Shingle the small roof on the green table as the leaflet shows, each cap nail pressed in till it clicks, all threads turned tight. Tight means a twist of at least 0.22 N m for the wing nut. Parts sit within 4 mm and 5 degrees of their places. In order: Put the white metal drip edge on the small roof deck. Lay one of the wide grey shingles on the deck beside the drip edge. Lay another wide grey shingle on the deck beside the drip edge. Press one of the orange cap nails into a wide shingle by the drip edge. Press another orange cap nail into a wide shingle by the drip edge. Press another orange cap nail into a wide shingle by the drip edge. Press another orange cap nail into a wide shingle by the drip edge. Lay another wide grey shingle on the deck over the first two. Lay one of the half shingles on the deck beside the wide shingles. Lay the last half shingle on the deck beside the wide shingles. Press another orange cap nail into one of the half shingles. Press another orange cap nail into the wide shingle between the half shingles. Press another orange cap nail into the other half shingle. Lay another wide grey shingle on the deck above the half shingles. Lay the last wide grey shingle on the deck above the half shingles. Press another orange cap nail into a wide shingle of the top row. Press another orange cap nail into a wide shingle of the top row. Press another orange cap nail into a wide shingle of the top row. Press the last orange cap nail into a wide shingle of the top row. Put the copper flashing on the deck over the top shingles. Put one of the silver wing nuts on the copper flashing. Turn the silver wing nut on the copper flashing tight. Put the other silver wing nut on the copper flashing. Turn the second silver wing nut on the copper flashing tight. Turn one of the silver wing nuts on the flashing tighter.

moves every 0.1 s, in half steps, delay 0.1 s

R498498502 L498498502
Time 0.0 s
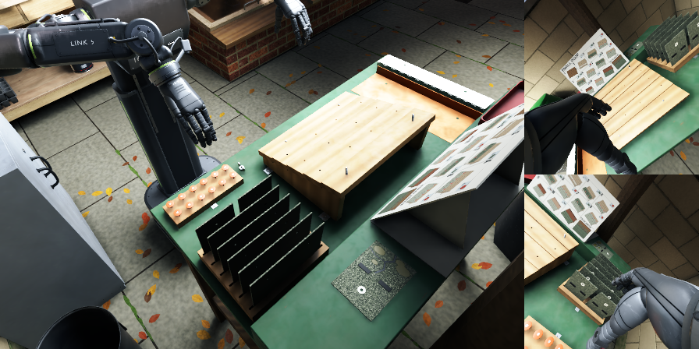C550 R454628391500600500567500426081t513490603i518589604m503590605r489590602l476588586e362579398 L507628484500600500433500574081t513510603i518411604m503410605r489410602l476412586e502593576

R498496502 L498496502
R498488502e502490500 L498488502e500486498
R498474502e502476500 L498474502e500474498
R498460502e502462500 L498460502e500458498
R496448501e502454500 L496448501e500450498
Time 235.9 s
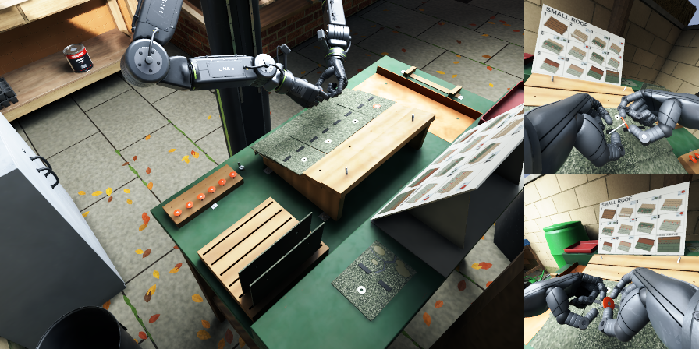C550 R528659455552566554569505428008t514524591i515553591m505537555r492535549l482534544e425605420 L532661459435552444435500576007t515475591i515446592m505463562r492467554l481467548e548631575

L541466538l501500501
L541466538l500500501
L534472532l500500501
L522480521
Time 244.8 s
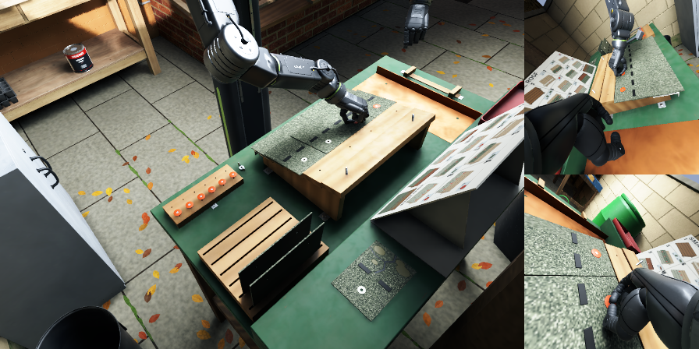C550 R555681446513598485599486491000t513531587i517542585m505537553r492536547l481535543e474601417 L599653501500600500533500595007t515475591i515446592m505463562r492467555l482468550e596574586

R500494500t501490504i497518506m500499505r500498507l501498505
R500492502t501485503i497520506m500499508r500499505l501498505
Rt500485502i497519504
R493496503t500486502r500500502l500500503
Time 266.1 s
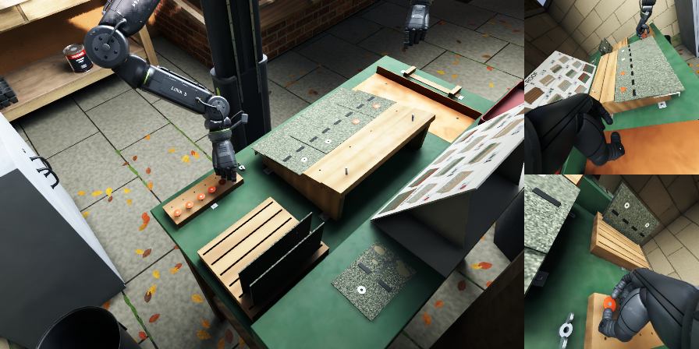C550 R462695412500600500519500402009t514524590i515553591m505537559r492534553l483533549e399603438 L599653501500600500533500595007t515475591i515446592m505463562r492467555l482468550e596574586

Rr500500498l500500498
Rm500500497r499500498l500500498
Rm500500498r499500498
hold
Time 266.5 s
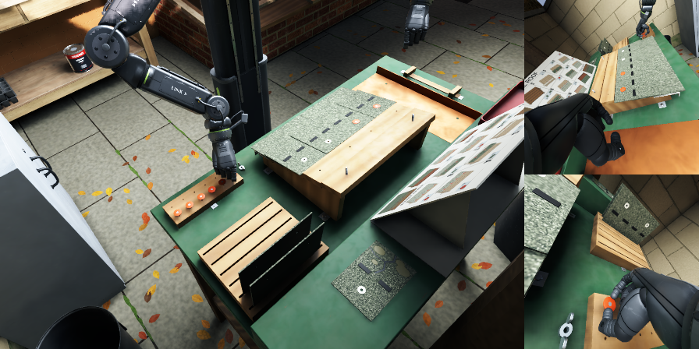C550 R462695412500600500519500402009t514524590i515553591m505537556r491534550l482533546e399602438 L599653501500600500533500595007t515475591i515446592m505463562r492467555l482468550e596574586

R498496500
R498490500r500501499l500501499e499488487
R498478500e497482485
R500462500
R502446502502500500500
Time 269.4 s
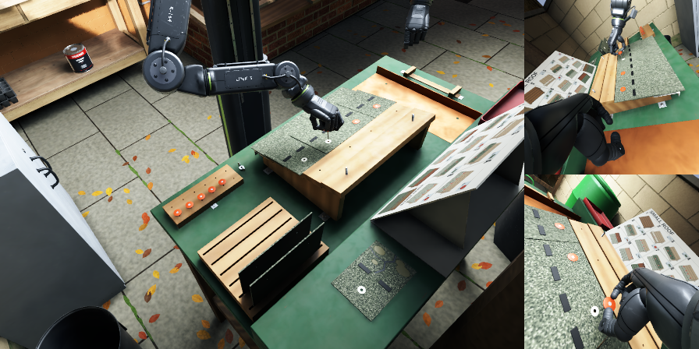C550 R531671428512598486593483467008t514524590i515553591m505537555r492535549l482534545e431616427 L599653502500600500533500595007t515475591i515446592m505463562r492467555l482468550e596574586

hold
hold
R496502499507498497500
R496504499513498495500
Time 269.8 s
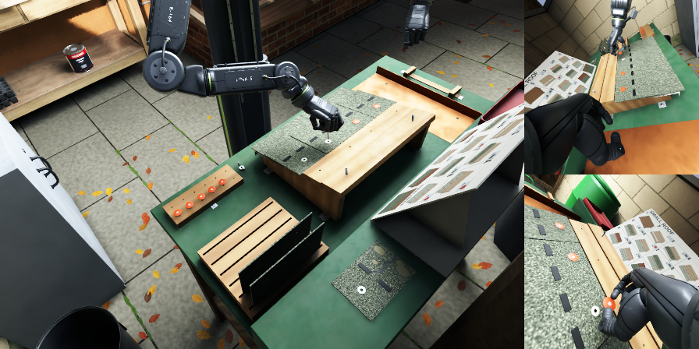C550 R531671428513598486593483467008t515524590i515553591m505537555r492535549l482534545e431616427 L600653502500600500533500595007t515475591i515446592m505463562r492467555l482468550e596574586

R497506497518498494500
R497508497518498492500
R498510498513498495500
R498512498
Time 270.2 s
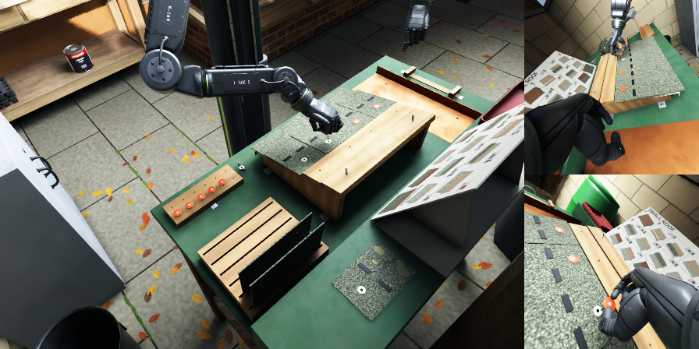C550 R531672428516599496593483466008t515524590i515553591m505537555r492535549l482534545e430614426 L599653502500600500533500595007t515475591i515446592m505463562r492467555l482468550e596574586

R498512500
R498510500
R500510500
R500508500
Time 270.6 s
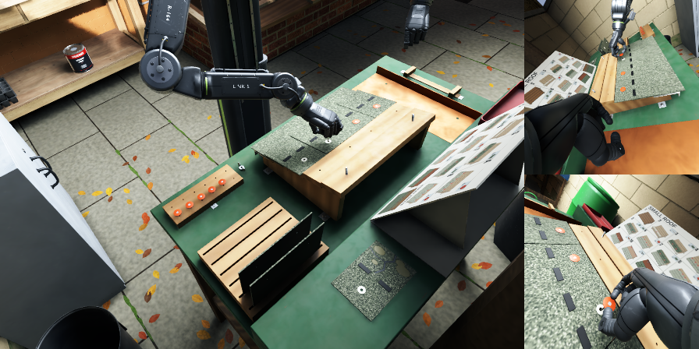C550 R531675427517599498593484466008t515524590i515553591m505537555r492535549l482534545e430615427 L599653502500600500533500595007t515475591i515446592m505463562r492467555l482468550e596574586

R500508500
R498506500
hold
hold
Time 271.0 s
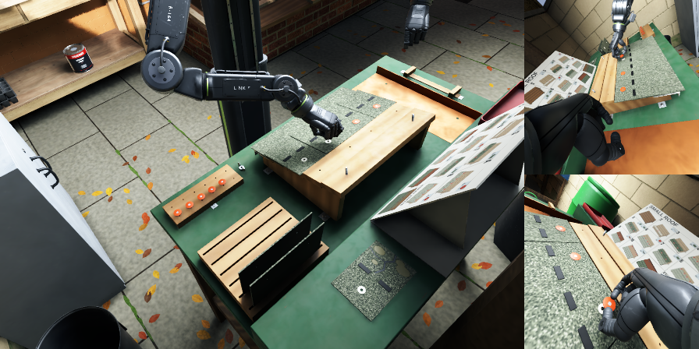C550 R531676427517599498593484466008t515524590i515552591m505537555r492535549l482534545e430615427 L599653502500600500533500595007t515475591i515446592m505463562r492467555l482468550e596574586

Rt500503499i501496499
hold
hold
R498508500496500501500t500507497i501493497
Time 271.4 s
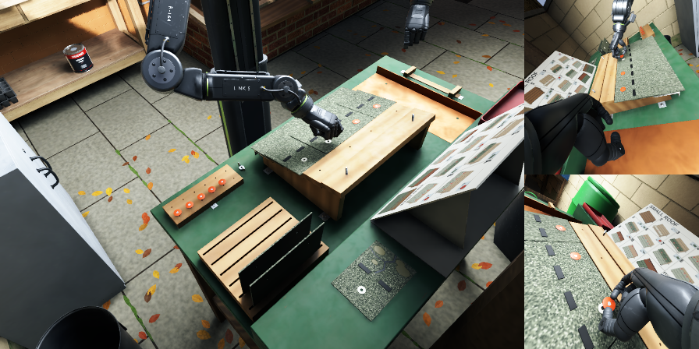C550 R531676427517599498593484466008t515524591i515552591m505537555r492535549l482534545e430615427 L599653502500600500533500595007t515475591i515446592m505463562r492467555l482468550e596574586

R500518500489502504500
R502528498485504505500t501509496i501492496
R502532498482504506500i502491496
R503532497485502505500t501510496
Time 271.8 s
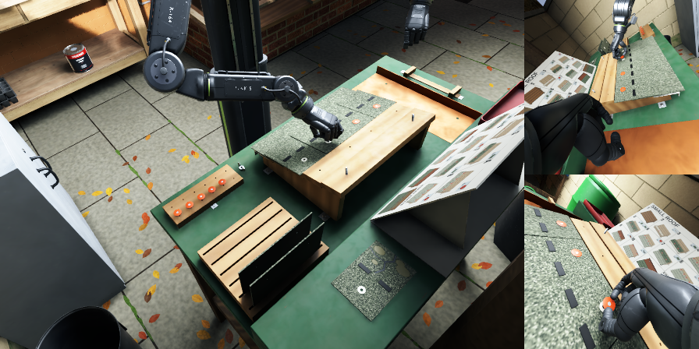C550 R532678427515598490593483466007t515525590i515552591m505537555r492535549l482534545e432618429 L599653502500600500533500595007t515475591i515446592m505463562r492467555l482468550e596574586

R501532496t501510496i502490496e514514511
R500530498495502503500t501511496i501489496e513508507
R498522498e507504504
R498518500t502510496i501490496e505504503
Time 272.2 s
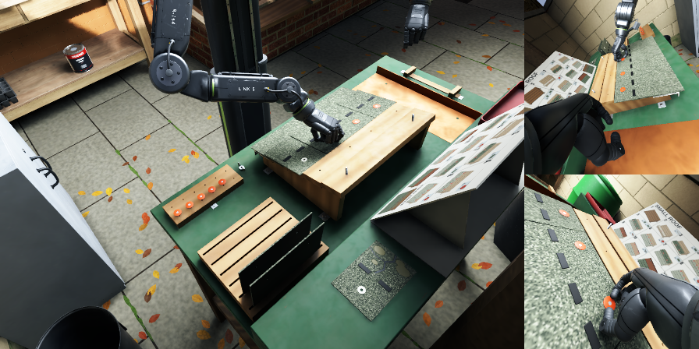C550 R532681426514598486593482467007t513525590i516552590m505537555r492535549l482534545e433619430 L599653502500600500533500595007t515475591i515446592m505463562r492467555l482468550e596574586

R498518498500500502500t502506498i501493498m500500501r500500501e503506505
Rt501504500i500495500m500500502l500500501
Rr500499502l500500502
Rm500500502r500499502
hold
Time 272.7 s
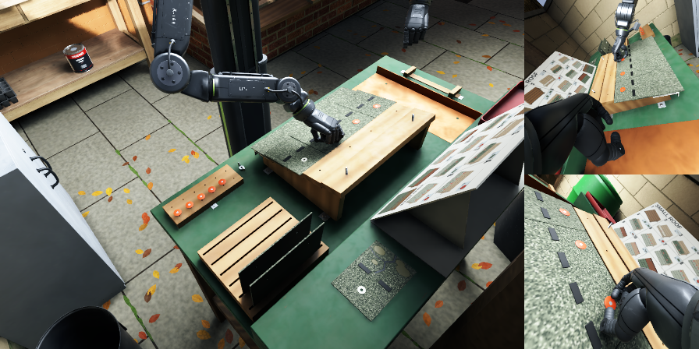C550 R532681427513598486593482467007t513525589i515553590m505537558r492534552l482534547e434619430 L599653502500600500533500595007t515475591i515446592m505463562r492467555l482468550e596574586

R498512498t502502500i501496500m500500502r500500501
R496506499t501498501i499502501m500500502r500500502l500500501
R496500499t501493501i499508501m500500504r500499503
Ri498510501l500500501
R496498501t500491501i498511502r500500502l500500501
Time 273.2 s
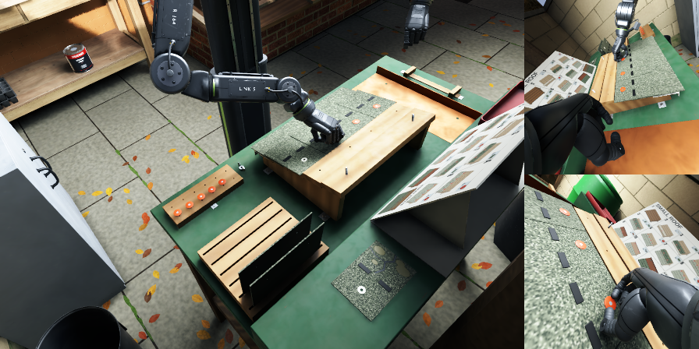C550 R532681426513598486593483467011t513523589i515557590m505537562r492534554l482534548e433619430 L600653501500600500533500595007t515475591i515446592m505463562r492467555l482468550e596574586

R493498503t500490502i498509502l501499502
R493494505t501489501i499508502l501499502
R491490504t501488501i499507502
R487480503500502500500t501489500
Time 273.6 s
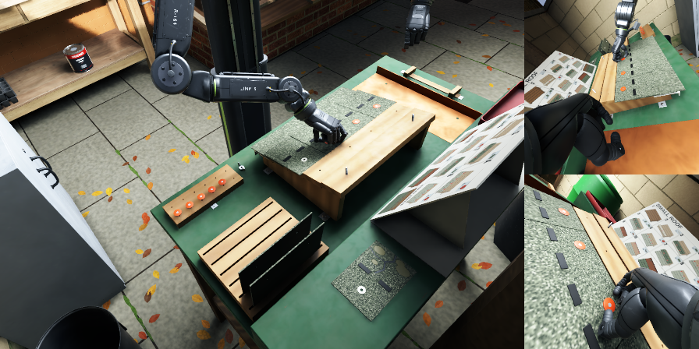C550 R532680427512598486593483466022t514516591i513564591m505537562r492534555l482533550e433619430 L600653502500600500533500595007t515475591i515446592m505463562r492467555l482468550e596574586

R481468502502506500500t499501499i500497499
R464466496504514501500t500511498i502489497m500500498r500500498l500500499
R443474489506524501500t500505500i501495500m499500500r500499500l500500501
R422486482506532501500t500503501i500497501m500500501r500500501
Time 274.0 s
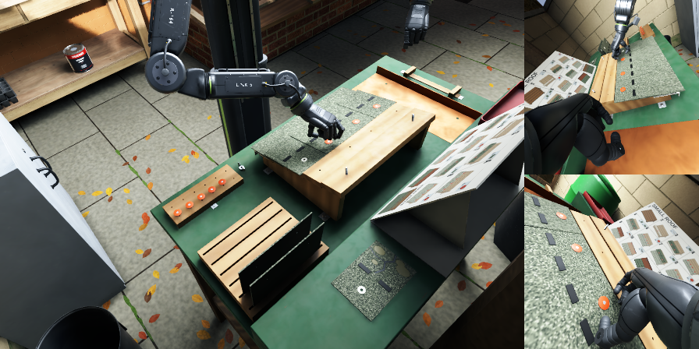C550 R527675426511598487590484460017t514518590i514559590m505537561r492534554l482533549e428617430 L600653502500600500533500595007t515475591i515446592m505463562r492467555l482468550e596574586

R407498477506540501500t500499501m500500501r500500501l500500501
R399504473508542502500i500499500e435476514
R398510471508544502500t500502500e438474513
R400510471508544502500t500506498i501493497m500500499r500500499l500500499e442470512
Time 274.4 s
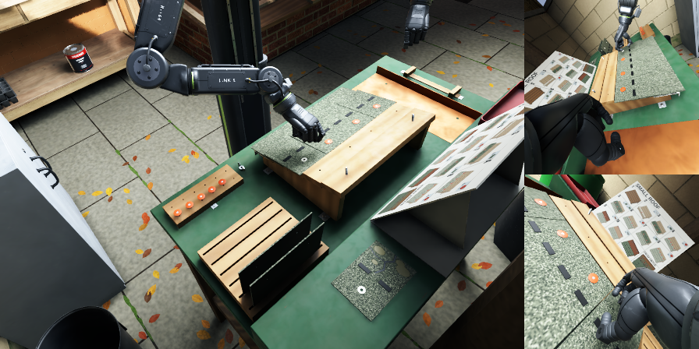C550 R513675423508599489580487442018t514517591i514560592m505537562r492534556l482533550e417613432 L599653502500600500533500595007t515475591i515446592m505463562r492467555l482468550e596574586

R400510471508546502500t500502500i500499500m500499500r499500500e444470512
R400510471508546502500i500501501m500500501r500500501e448466511
R398510471508546502500m500500501r500500501
R398510471508546502500i500502500
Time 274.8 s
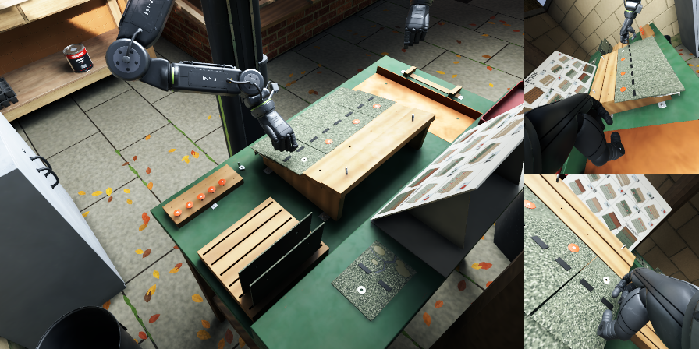C550 R496677418505600492562491422014t514520591i514558592m505536562r491534556l482533550e407607434 L599653501500600500533500595007t515475591i515446592m505463562r492467555l482468550e596574586

R397510473508546502500
R400510471508544502500
R400510471509544504500
R398514471507540504500
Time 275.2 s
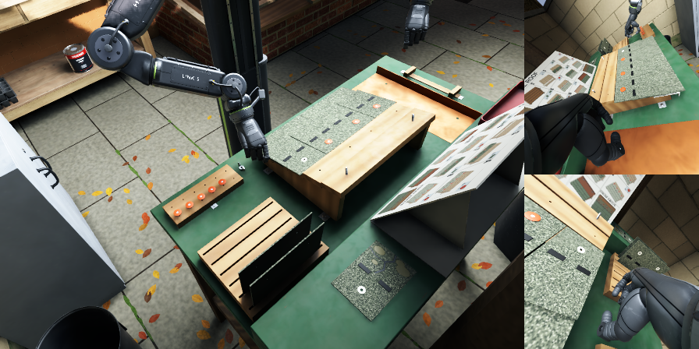C550 R479678413502600496540496408016t514520591i514559591m505537563r492534556l482533550e400600435 L599653502500600500533500595007t515475591i515446592m505463562r492467555l482468550e596574586

R396522470505536503500
R399534473503526503500
R409544477504516501500
R430546482e492486500
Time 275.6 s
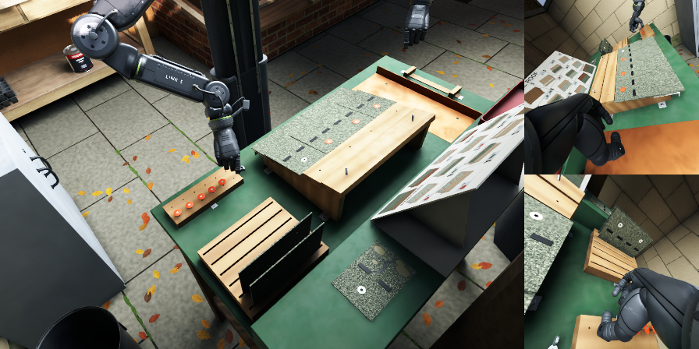C550 R460684407500600500520500402016t514520591i514559591m505537563r492534556l482533550e396593435 L599653501500600500533500595007t515475591i515446592m505463562r492467555l482468550e596574586

R454540488e498498500
R477526495
hold
R496504501
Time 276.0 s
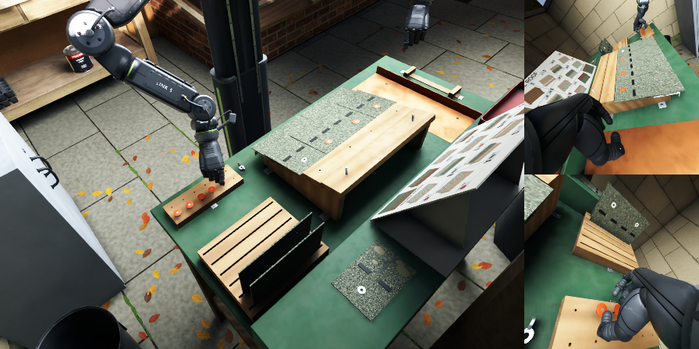C550 R455689405500600501519501402016t514520591i514559591m505537563r492534556l482533550e395593435 L599653501500600500533500595007t515475591i515446592m505463562r492467555l482468550e596574586

hold
hold
hold
R500506502
R500512502
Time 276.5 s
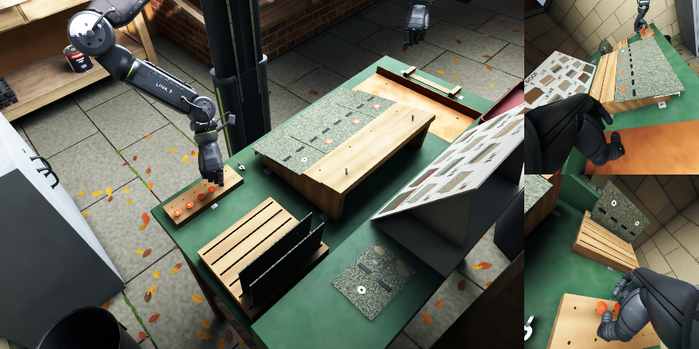C550 R454690406500600501519500402016t514520591i514559591m505537563r492534556l482533550e395594435 L599653501500600500533500595007t515475591i515446592m505463562r492467555l482468550e596574586

R500522502
R500528502498502502500
R500526502
R497518503
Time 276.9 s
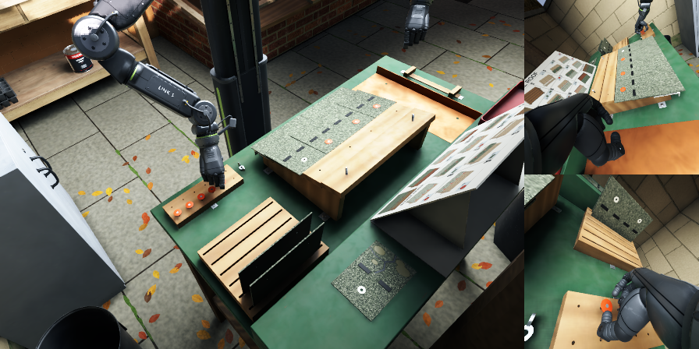C550 R455694406500600500518500402016t514520591i514559591m505537563r492534556l482533550e396598437 L599653501500600500533500595007t515475591i515446592m505463562r492467555l482468550e596574586

hold
hold
hold
Rt501503500i500498501
R500500500t501505500i500495501
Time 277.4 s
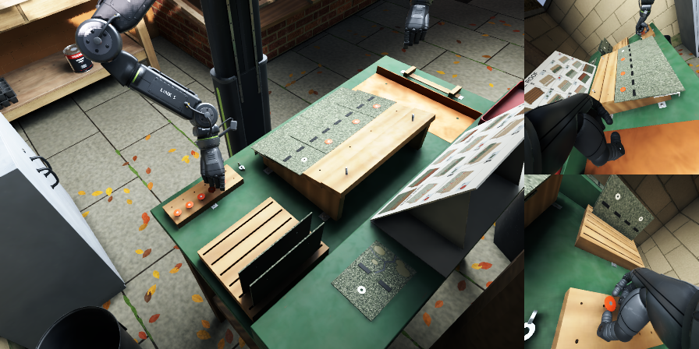C550 R454695406500600500518500402014t514521591i514559592m505537563r492534556l482533550e397598438 L599653501500600500533500595007t515475591i515446592m505463562r492467555l482468550e596574586

Ri500495500
Ri501494500
Rt499500500i500499500
Rt500500499i501497499m500500499r500500499
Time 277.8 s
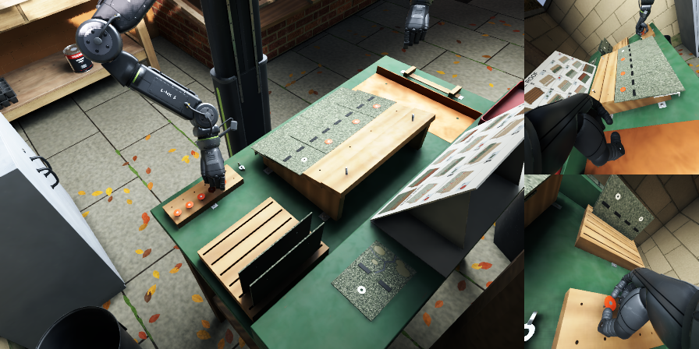C550 R454695406500600500518500402010t515523591i515555592m505537563r492534556l482533550e397599438 L599653501500600500533500595007t515475591i515446592m505463562r492467555l482468550e596574586

Rt500502498i501497498m500500497r500500497l500500498
R498496502i501495498l501500498
R498492502t500504499m500500497
R498482502m500500497r500500498l501501498
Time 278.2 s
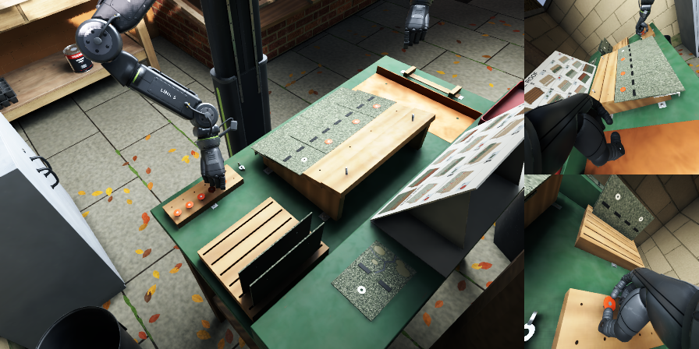C550 R454695406500600500518500402008t514524590i515553591m505537560r492534553l482533548e396598437 L599653501500600500533500595007t515475591i515446592m505463562r492467555l482468550e596574586

R500472502r500500498l500500498
R502456502t501504499i500497499m500500497r500500498l500500498
R506444501500498500500i500496499r500500498l500500498
R530432505500494500500
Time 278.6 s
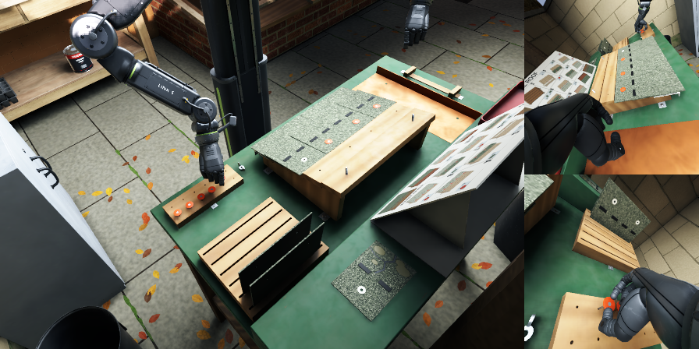C550 R455688406500600499519500402008t515524591i515552592m505537556r492534551l482533546e395593435 L599653501500600500533500595007t515475591i515446592m505463562r492467555l482468550e596574586

R556430508498490498500
R577436511495480497500
R586450511493470496500m500501499r500501499l500501500
R588462511490460498500
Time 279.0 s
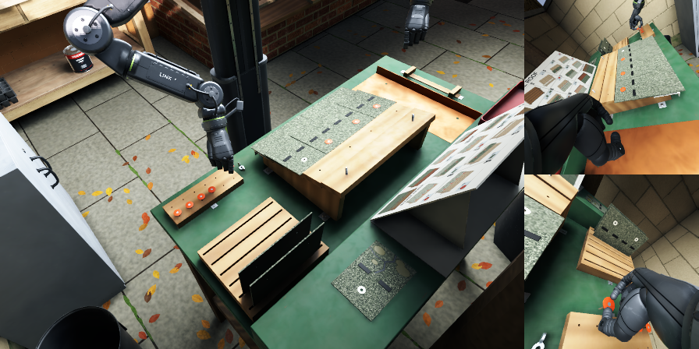C550 R468677407501600497531497405008t515524591i515552592m505537555r492534550l482534545e396592433 L599653501500600500533500595007t515475591i515446592m505463562r492467555l482468550e596574586

R587468513490456498500
R589472514491454496500
R589472514491454496500
R590472512489454495500
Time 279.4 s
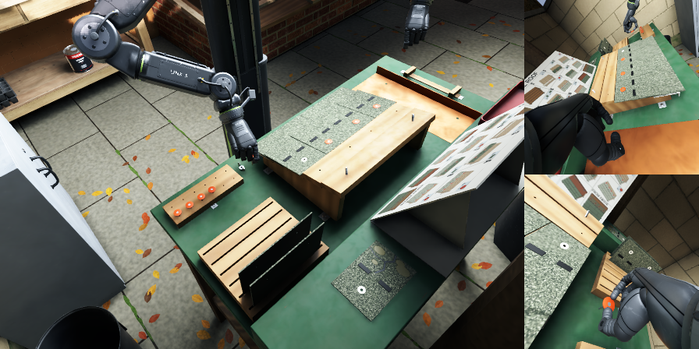C550 R481673409503600492552492415008t515524591i515552592m505538555r492535549l482534545e400597432 L599653501500600500533500595007t515475591i515446592m505463562r492467555l482468550e596574586

R588472511489454495500e532522485
R587472513489454495500
R588474511491454496500
R588480511491458496500
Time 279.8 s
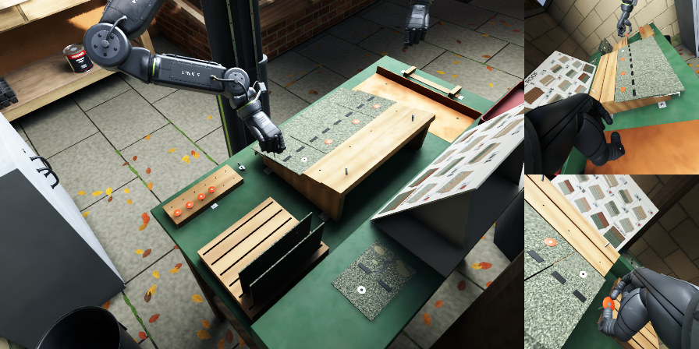C550 R497668411508599487573486433008t515524591i515552592m505538555r492535549l482534545e405601430 L599653501500600500533500595007t515475591i515446592m505463562r492467555l482468550e596574586

R582490508493464496500
R570506508495474497500
R556518504497484497500
R537522500498492498500
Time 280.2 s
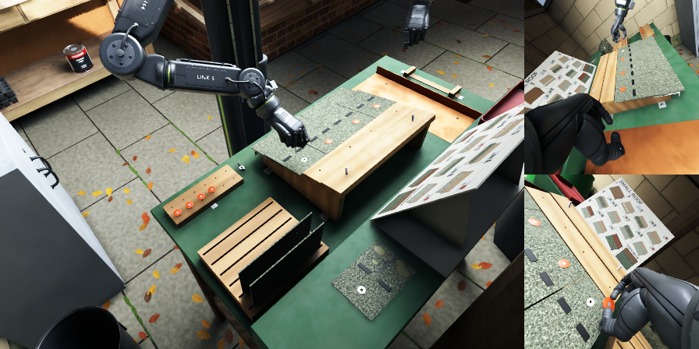C550 R510668412511598485583482447008t515524591i515552592m505538555r492535549l482534545e413606428 L599653501500600500533500595007t515475591i515446592m505463562r492467555l482468550e596574586

R518518500
R506510499
hold
hold
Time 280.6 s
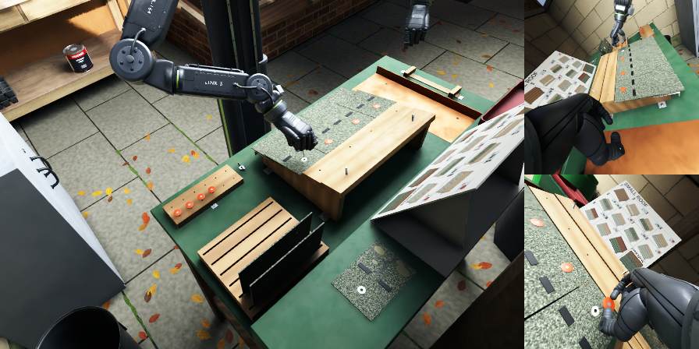C550 R513671412512598485584482448008t515524591i515552592m505538555r492535549l482534545e415609429 L599653502500600500533500595007t515475591i515446592m505463562r492467555l482468550e596574586

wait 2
R498502500
R498504500500500502500
R500508500
R500510500499500504500
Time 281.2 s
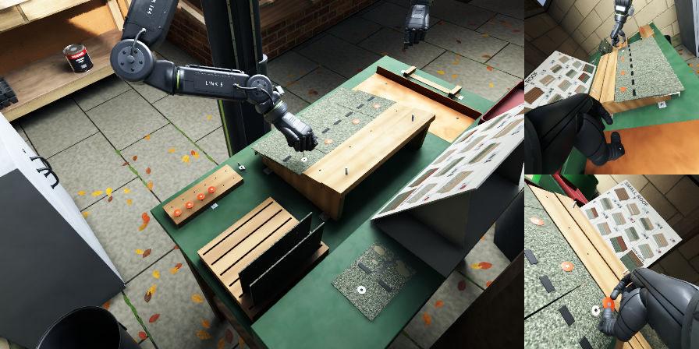C550 R513672411512598485584482448008t515524591i515552592m505538555r492535549l482534545e416609429 L599653502500600500533500595007t515475591i515446592m505463562r492467555l482468550e596574586

R500512500
R500512500
R500510500
R500510500
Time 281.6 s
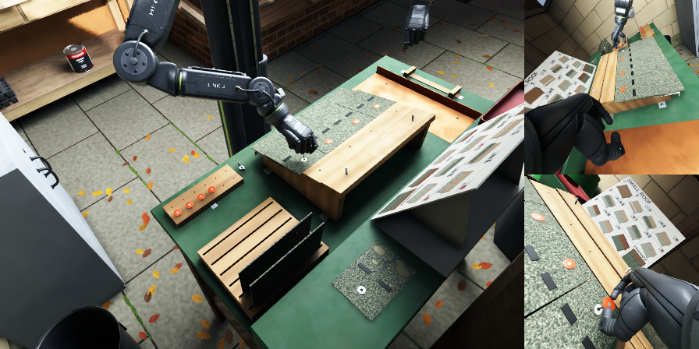C550 R513674411510598485584483448008t515524591i515552592m505538555r492535549l482534545e417610429 L599653502500600500533500595007t515475591i515446592m505463562r492467555l482468550e596574586

R500510500
R500510500
R498508500
R498506500
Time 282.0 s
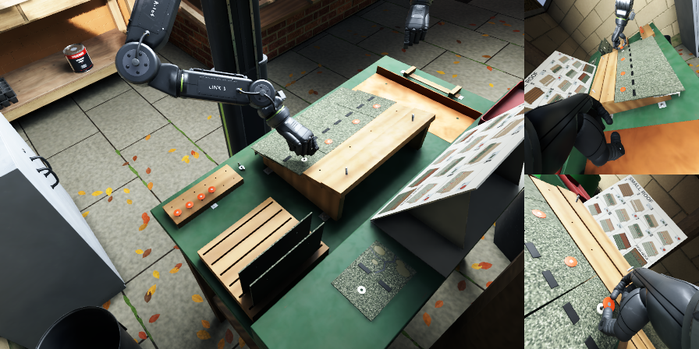C550 R513675411510598485584483448008t515524591i515552592m505538555r492535549l482534545e417611430 L599653502500600500533500595007t515475591i515446592m505463562r492467555l482468550e596574586

hold
hold
hold
R500508500500500498500t501505497m500499501
R500518498m500499502r500500501l500500501
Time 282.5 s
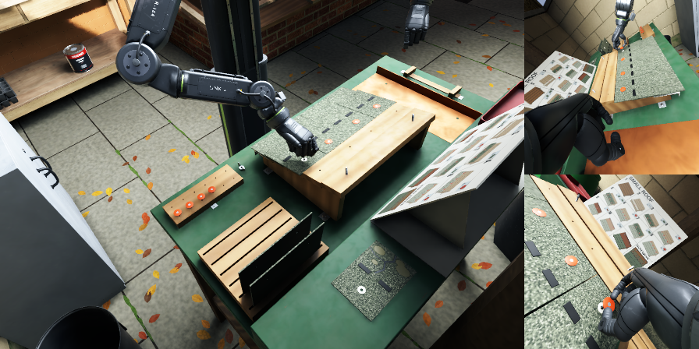C550 R513676411510598485584483448008t515524591i515552592m505538555r492535549l482534545e418611430 L599653502500600500533500595007t515475591i515446592m505463562r492467555l482468550e596574586

R501526496501500496500
R501532496m500500502r500500502l500499502
R501532496
R501534496t500503499
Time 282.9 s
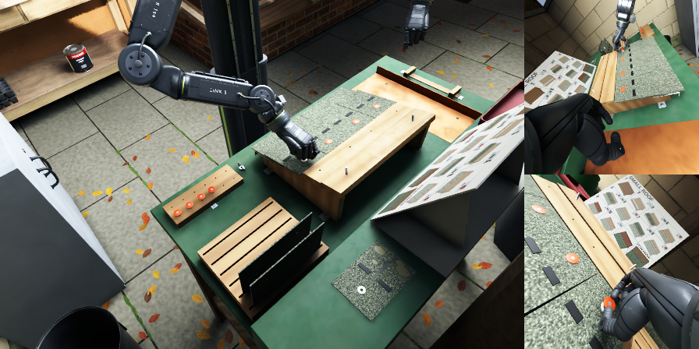C550 R514679410513598485584481448007t515525589i515554591m505537557r492534551l482533546e418613431 L599653502500600500533500595007t515475591i515446592m505463562r492467555l482468550e596574586

R501530496m500500501r500500501
R501522496
Rt500503500i501494499m500500501
R500518498l501500501
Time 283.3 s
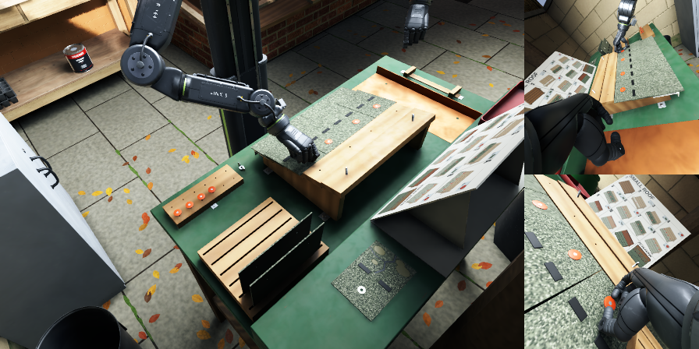C550 R514681410513598485583481448008t515525589i515553590m505537558r492534552l482533547e419614432 L599653502500600500533500595007t515475591i515446592m505463562r492467555l482468550e596574586

hold
hold
R500510498t500502500i500497500
R500504500t500501500i500499500l499500499e501496494
R500502500t500499500i500501500
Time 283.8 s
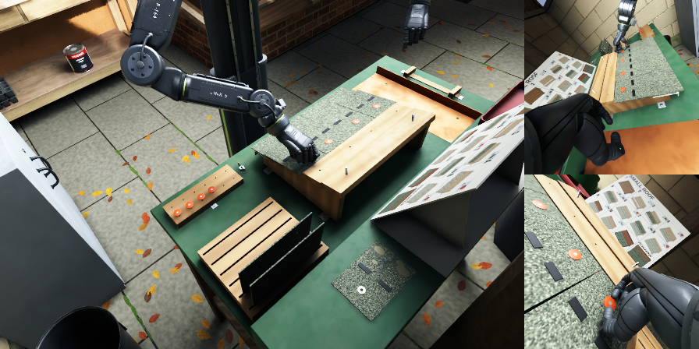C550 R514681410513598485583481448008t515525589i515553590m505537559r492534552l483533548e419614431 L599653502500600500533500595007t515475591i515446592m505463562r492467555l482468550e596574586

R500500500t500498500i500502500
Rt500496501i500503500
R498496502t500496501i500504500
R497494503t499492502i498509501m500500501r500500501l501500501
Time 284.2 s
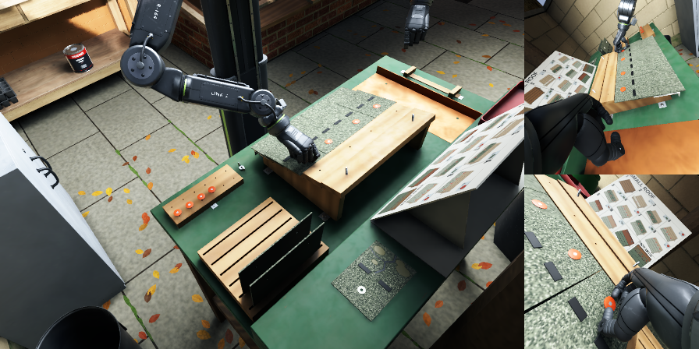C550 R514681410512598486584482448010t515523589i515555590m505537559r492534552l481533547e419613431 L599653501500600500533500595007t515475591i515446592m505463562r492467555l482468550e596574586

R495488503t499491502i499508502m500500502r500500502
R495472505t499495500i499505501m500500503
R492456506t500499500r500500502l500500501
R490442508l500500501
